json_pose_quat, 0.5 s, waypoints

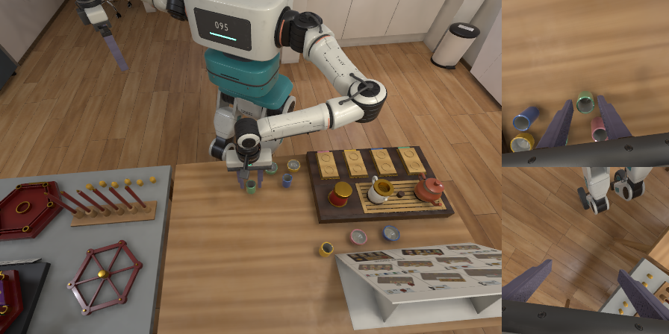R 325 -326 301, 0 0 -100, 51 86 0, 128. L 441 249 56, 0 0 -100, 51 -86 0, 48. Base. Camera 793 468 783, -47 -29 -83, -48 88 -3
{"right": {"position": [0.325, -0.326, 0.301], "rotation": [0.000, 0.264, 0.965, 0.002], "gripper": 0.128}, "left": {"position": [0.441, 0.249, 0.056], "rotation": [0.001, -0.965, -0.262, 0.000], "gripper": 0.048}, "base": [0.000, 0.000, 0.000]}

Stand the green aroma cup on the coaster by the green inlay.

{"left": {"position": [0.441, 0.249, 0.040], "rotation": [0.000, -0.965, -0.263, -0.002], "gripper": 0.000}}
